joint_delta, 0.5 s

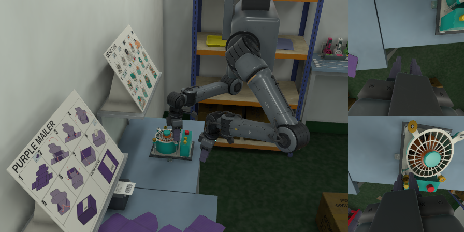R joints 0 -2 -44 97 -7 -98 32, 319 41 120, 0 0 -100, 31 -95 0, 17. L joints -47 37 -23 136 0 -69 28, 167 204 135, 21 -5 -98, -25 -97 0, 27. Torso joints 602. Base. Camera 101 1527 1134, 13 -85 -51, -99 -15 0

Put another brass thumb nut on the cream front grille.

R503500498481501517501493 B500500500
